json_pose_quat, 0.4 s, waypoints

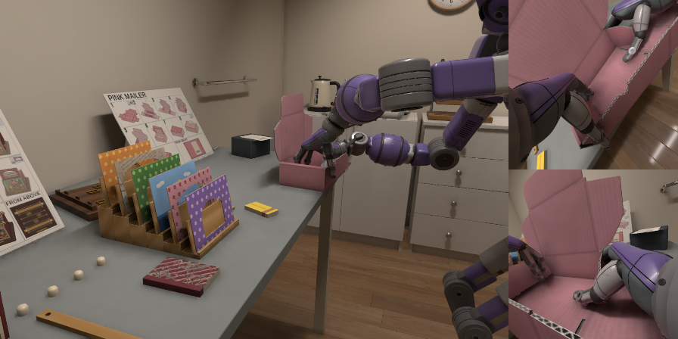R 613 -112 817, 29 77 -57, 93 -8 36, 68, tips 31 10 124, 20 94 125, 4 91 125, -13 87 122. L 563 48 842, -2 19 -98, -89 45 11, 95, tips 15 11 123, 21 -99 126, 4 -98 125, -12 -96 121. Base. Camera 400 1109 1146, 31 -91 -27, -95 -32 0
{"right": {"position": [0.613, -0.112, 0.817], "rotation": [0.172, -0.593, -0.658, -0.432], "gripper": 0.068, "thumb": [0.031, 0.010, 0.124], "index": [0.020, 0.094, 0.125], "middle": [0.004, 0.091, 0.125], "ring": [-0.013, 0.087, 0.122]}, "left": {"position": [0.563, 0.048, 0.842], "rotation": [0.039, -0.518, 0.850, 0.088], "gripper": 0.095, "thumb": [0.015, 0.011, 0.123], "index": [0.021, -0.099, 0.126], "middle": [0.004, -0.098, 0.125], "ring": [-0.012, -0.096, 0.121]}, "base": [0.000, 0.000, 0.000]}

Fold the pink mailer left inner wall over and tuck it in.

{"right": {"position": [0.614, -0.110, 0.808], "rotation": [0.165, -0.590, -0.666, -0.425], "gripper": 0.075, "thumb": [0.015, 0.002, 0.124], "index": [0.021, 0.093, 0.125]}, "left": {"position": [0.562, 0.053, 0.832], "rotation": [0.071, -0.492, 0.866, 0.057], "gripper": 0.092, "thumb": [0.015, 0.008, 0.124], "index": [0.021, -0.101, 0.126], "ring": [-0.013, -0.094, 0.122]}}
